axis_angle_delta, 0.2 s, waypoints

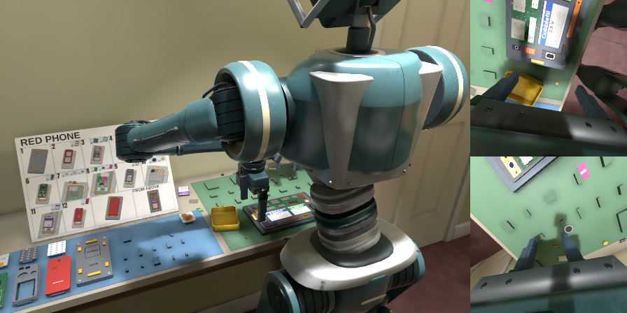R 478 -136 59, 0 0 -100, 32 95 0, 47. L 265 94 81, 0 0 -100, -100 0 0, 110. Base. Camera -518 461 656, 84 -34 -44, -37 -93 0

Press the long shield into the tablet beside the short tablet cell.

right position: 5.4 -0.2 -0.4; rotation: -0.01 -0.10 -1.00 5.0
left position: 0.0 0.0 0.0
base: 0.0 0.0 0.0
